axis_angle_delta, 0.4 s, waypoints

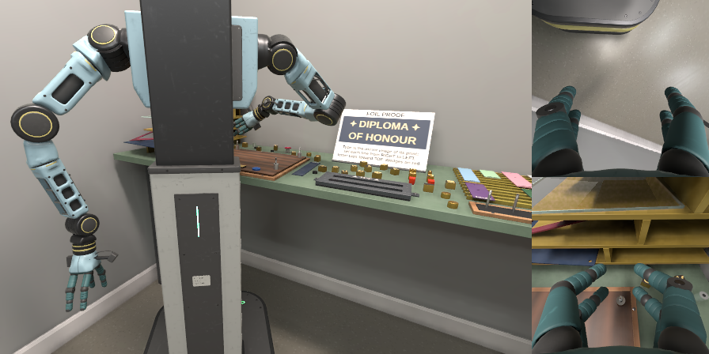R 523 -115 909, 48 68 -55, 82 -58 0, 35, tips 18 -26 131, 19 25 131, -19 25 131, -19 -25 131. L -41 358 479, -19 0 -98, -98 0 19, 112, tips 19 66 131, 19 -66 131, -19 -66 131, -19 66 131. Base. Camera -804 -84 1074, 95 -13 -29, -13 -99 2

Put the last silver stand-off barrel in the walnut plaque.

right position: 0.0 0.0 0.5; rotation: 0.47 0.32 -0.82 0.4; gripper: 3.5; thumb: 0.0 0.1 0.0; index: 0.0 0.0 0.0; middle: 0.0 -0.1 0.0; ring: 0.0 0.1 0.0
left position: 0.0 0.0 0.0; rotation: -0.76 -0.15 0.63 0.4
base: 0.0 0.0 0.0
